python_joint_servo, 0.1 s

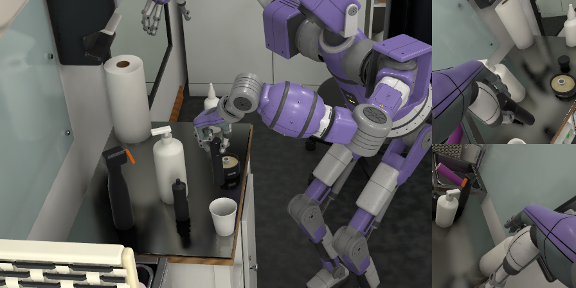R joints 28 127 40 101 115 -77 33, 462 -282 1205, 0 0 -100, 100 0 0, 96, tips 15 -12 123, 21 106 124, 4 106 125, -13 107 122. L joints 130 33 -72 79 105 -77 -21, 582 56 1038, 0 0 -100, -34 94 0, 21, tips 15 -27 124, 24 -64 125, 6 -62 126, -10 -42 56. Torso joints 323. Camera 1399 1217 2092, -46 -66 -59, -79 61 -6
right.servo_j([0.489, 2.222, 0.697, 1.760, 2.009, -1.349, 0.577])
right.gripper.move(0.096)
right.move_thumb(0.015, -0.012, 0.123)
right.move_index(0.021, 0.106, 0.124)
right.move_middle(0.004, 0.106, 0.125)
right.move_ring(-0.013, 0.107, 0.122)
left.servo_j([2.261, 0.573, -1.265, 1.385, 1.835, -1.340, -0.371])
left.gripper.move(0.021)
left.move_thumb(0.015, -0.027, 0.124)
left.move_index(0.024, -0.064, 0.125)
left.move_middle(0.006, -0.062, 0.126)
left.move_ring(-0.010, -0.042, 0.056)
torso.move(0.323)

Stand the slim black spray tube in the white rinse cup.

right.servo_j([0.488, 2.221, 0.696, 1.763, 2.007, -1.347, 0.579])
left.servo_j([2.291, 0.573, -1.250, 1.210, 1.877, -1.425, -0.524])
left.gripper.move(0.006)
left.move_thumb(0.016, -0.044, 0.119)
left.move_index(0.023, -0.055, 0.122)
left.move_middle(0.006, -0.053, 0.122)
torso.move(0.325)
